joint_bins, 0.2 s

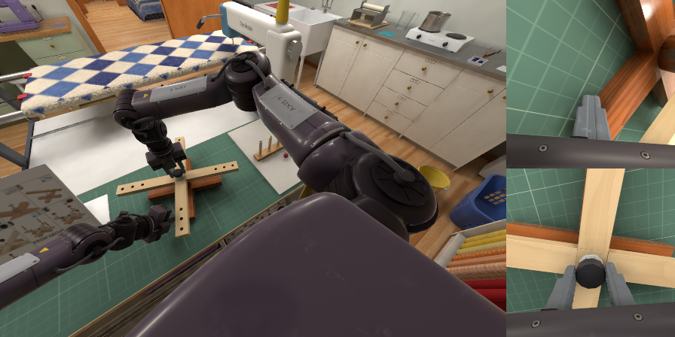R joints 95 16 -108 69 -76 10 159, 571 -95 126, 0 0 -100, -26 -97 0, 34. L joints 86 32 -125 99 -19 -3 -12, 475 4 20, 17 -55 -82, 24 -78 57, 0. Torso joints 774. Base. Head -44 54. Camera 111 -50 655, 42 -41 -81, -69 -72 0

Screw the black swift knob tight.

128 128 128 127 128 128 128 112 128 128 128 128 128 128 128 0 128 128 128 128 128 128
